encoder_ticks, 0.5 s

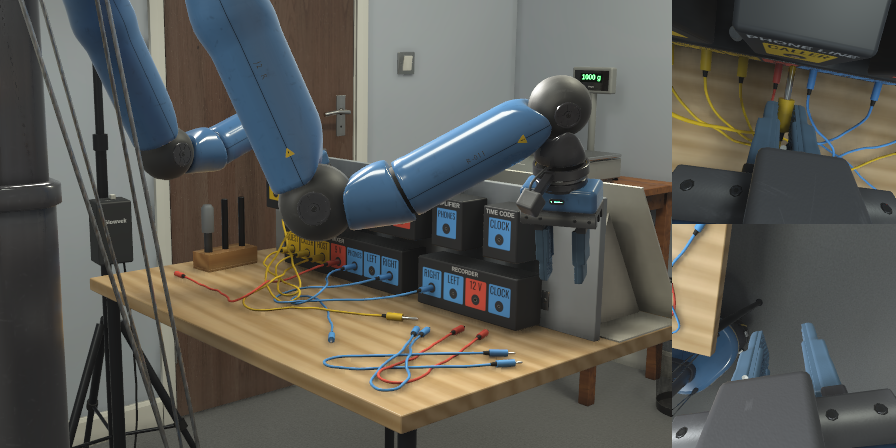R joints 39 16 103 15 -112 -61, 463 -458 212, 23 12 -97, 48 -88 0, 34. L joints 14 19 89 3 -89 -9, 610 331 171, 34 3 -94, 7 -100 0, 13. Torso joints 741. Base. Camera -463 -1266 500, 56 81 -19, 82 -57 0
2492,2225,3226,2216,769,1354,34,2202,2267,3063,2082,1037,1947,13,741,0,0,2048

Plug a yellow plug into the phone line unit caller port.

2489,2227,3221,2215,771,1355,34,2194,2327,2968,2077,1068,1952,0,741,0,0,2048
